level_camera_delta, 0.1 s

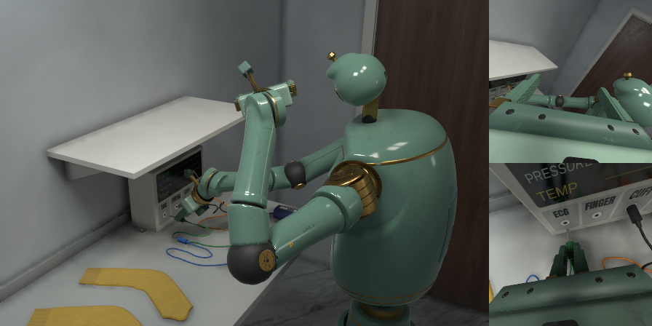R -212 806 1469, -58 74 34, 50 0 87, 14. L 51 308 1169, 5 7 100, 96 -29 -3, 110. Base. Camera 868, 0 39 92, 100 0 0

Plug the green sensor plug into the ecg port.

R497501500500500500487 L500500500 B500500500
